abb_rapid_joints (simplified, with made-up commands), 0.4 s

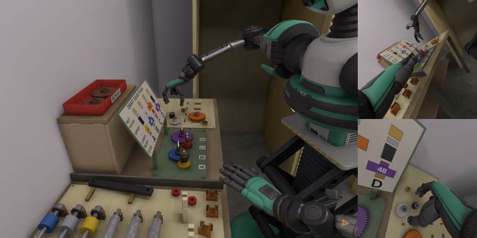R joints 93 101 -99 123 46 -63 74, 425 -465 117, 1 -1 -100, 79 -61 1, 64, tips 15 8 125, 23 87 125, 6 87 125, -10 40 66, -21 39 59. L joints 86 82 -123 131 -8 12 59, 320 111 49, 15 -45 -88, -31 83 -47, 30, tips 55 -104 74, 27 -144 97, 4 -153 102, -17 -145 98, -40 -122 85. Torso joints 235. Base. Camera 577 510 547, -15 -87 -47, -98 19 -3
T_ROB_R: MoveAbsJ [93.0,100.6,-99.0,123.2,46.3,-63.1,73.8], v10, fine, tool0;
T_ROB_R: g_MoveTo 64.0;
T_ROB_R: Set_thumb [15.1,7.5,124.7];
T_ROB_R: Set_index [23.4,86.6,125.2];
T_ROB_R: Set_middle [6.1,86.5,125.3];
T_ROB_R: Set_ring [-10.0,40.4,66.2];
T_ROB_R: Set_little [-21.0,39.1,59.3];
T_ROB_L: MoveAbsJ [85.7,82.3,-122.6,130.9,-7.9,11.9,59.1], v10, fine, tool0;
T_ROB_L: g_MoveTo 30.1;
T_ROB_L: Set_thumb [55.4,-103.6,74.4];
T_ROB_L: Set_index [26.9,-143.8,96.6];
T_ROB_L: Set_middle [4.3,-153.5,102.2];
T_ROB_L: Set_ring [-17.3,-144.6,97.8];
T_ROB_L: Set_little [-39.9,-122.5,85.4];
Set_torso [235.0];
Set_base [0.0,0.0,0.0];

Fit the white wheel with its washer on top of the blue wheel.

T_ROB_R: MoveAbsJ [93.0,100.5,-99.0,123.3,46.3,-63.3,73.9], v20, fine, tool0;
T_ROB_R: Set_thumb [15.2,7.9,124.6];
T_ROB_R: Set_index [23.4,86.3,125.1];
T_ROB_R: Set_middle [6.0,85.9,124.9];
T_ROB_R: Set_ring [-10.2,40.0,65.7];
T_ROB_R: Set_little [-21.5,39.5,58.8];
T_ROB_L: MoveAbsJ [85.5,82.4,-122.4,130.8,-7.7,12.0,58.9], v20, fine, tool0;
T_ROB_L: g_MoveTo 30.0;
T_ROB_L: Set_thumb [55.8,-103.8,73.6];
T_ROB_L: Set_index [27.5,-142.9,97.0];
T_ROB_L: Set_middle [4.3,-152.8,101.8];
T_ROB_L: Set_ring [-17.4,-144.7,97.7];
Set_base [-1.1,-1.3,0.0];
